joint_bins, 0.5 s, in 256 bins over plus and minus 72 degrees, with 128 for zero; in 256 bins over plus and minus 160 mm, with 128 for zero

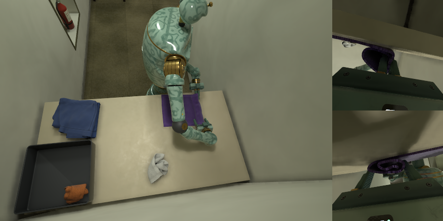R joints 27 56 -52 68 156 -97 87, 328 -316 22, -23 83 -50, -96 -27 1, 78. L joints -8 -2 -33 96 68 -52 121, 295 -125 27, 25 -89 -37, 96 27 0, 6. Torso joints 385. Base. Camera 20 -831 1186, 3 43 -90, 99 14 10

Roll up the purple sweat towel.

128 127 128 127 128 128 128 141 128 128 128 128 128 128 128 8 128 128 128 128
